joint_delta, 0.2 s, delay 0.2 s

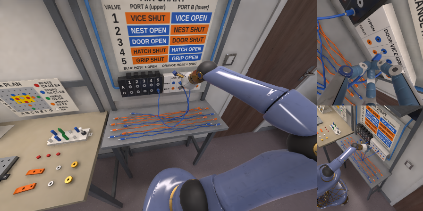R joints -80 -37 -67 106 -51 45 83, 561 -109 283, 74 2 -67, 36 -85 38, 1, tips 0 -6 147, 7 5 147, -7 7 148. Torso joints 424. Base. Head -10 41. Camera 23 136 617, 74 -13 -66, -18 -98 0

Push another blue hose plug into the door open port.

R422527431493495460516501t500513493i500499500m516488489 B500500500
